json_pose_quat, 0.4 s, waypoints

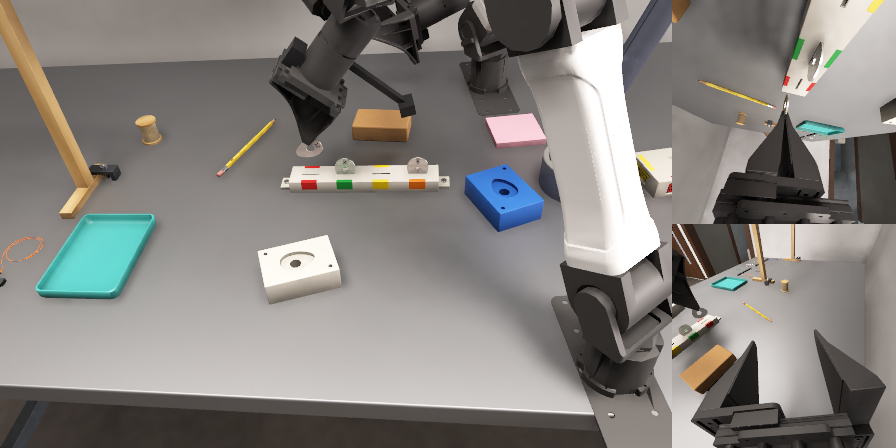R 278 -341 125, 91 32 -25, 36 -92 14, 75. L 367 -60 76, 62 -9 -78, 10 99 -3, 1. Camera 296 631 513, 5 -75 -66, -100 1 -9
{"right": {"position": [0.278, -0.341, 0.125], "rotation": [0.056, -0.769, -0.189, -0.608], "gripper": 0.075}, "left": {"position": [0.367, -0.060, 0.076], "rotation": [0.331, 0.043, 0.942, -0.032], "gripper": 0.001}}

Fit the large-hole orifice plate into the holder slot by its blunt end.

{"left": {"position": [0.388, -0.061, 0.077], "rotation": [0.209, 0.044, 0.977, -0.025], "gripper": 0.000}}
